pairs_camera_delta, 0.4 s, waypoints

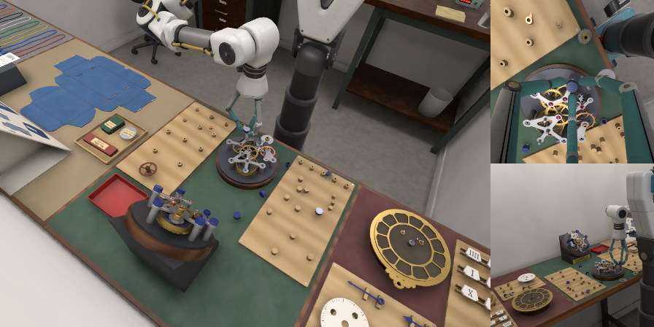R 7 -110 854, -8 61 79, 99 10 2, 25, tips 0 -19 200, 16 10 200, -17 10 200. Camera 1547, 8 -61 -79

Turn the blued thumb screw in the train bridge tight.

position x=+0 y=-1 z=-1 rotation rx=+4.5 ry=-34.4 rz=-45.1 grip=+1 thumb thumb_x=+0 thumb_y=+0 thumb_z=+0 index index_x=+0 index_y=+0 index_z=+0 middle middle_x=+0 middle_y=+0 middle_z=+0
